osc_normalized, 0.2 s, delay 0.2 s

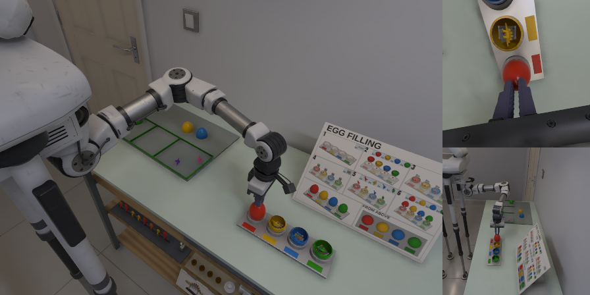R 544 -413 100, 0 -1 -100, -100 -2 0, 9. Base. Camera 33 -589 761, 64 41 -65, 58 -82 5

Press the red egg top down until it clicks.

[0.058, 0.125, 0.169, 0.000, 0.000, 0.000, 0.11, 0.000, 0.000, 0.000]
